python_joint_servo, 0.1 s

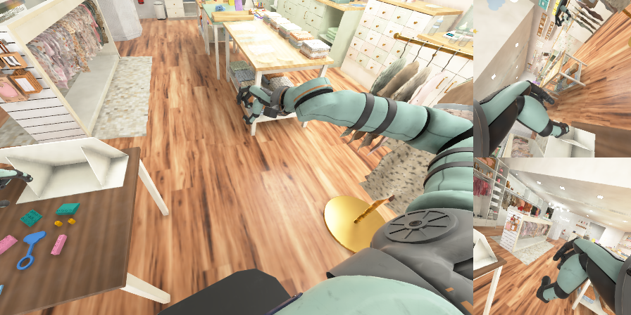R joints 32 81 -25 130 57 -52 92, 480 -236 441, 37 45 -81, 92 -7 38, 22, tips 13 15 90, 14 63 91, 6 36 62. L joints 34 95 -34 120 111 -29 -21, 458 276 408, 40 -12 -91, -52 79 -33, 28, tips 12 -11 105, 13 -67 105, 5 -37 62. Torso joints 338. Base. Head -25 46. Camera 87 -39 746, 60 -29 -75, -42 -91 1
right.servo_j([0.560, 1.417, -0.428, 2.269, 1.002, -0.903, 1.609])
right.gripper.move(0.022)
right.move_thumb(0.013, 0.015, 0.090)
right.move_index(0.014, 0.063, 0.091)
right.move_middle(0.006, 0.036, 0.062)
left.servo_j([0.590, 1.652, -0.595, 2.096, 1.935, -0.513, -0.370])
left.gripper.move(0.028)
left.move_thumb(0.012, -0.011, 0.105)
left.move_index(0.013, -0.067, 0.105)
left.move_middle(0.005, -0.037, 0.062)
torso.move(0.338)
base.move(0.000, 0.000, 0.000)
head.move(-0.431, 0.803)

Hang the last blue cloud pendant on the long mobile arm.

right.servo_j([0.549, 1.422, -0.429, 2.245, 1.006, -0.870, 1.581])
right.gripper.move(0.023)
left.servo_j([0.625, 1.628, -0.615, 2.092, 1.892, -0.538, -0.318])
base.move(-0.008, 0.050, -0.061)
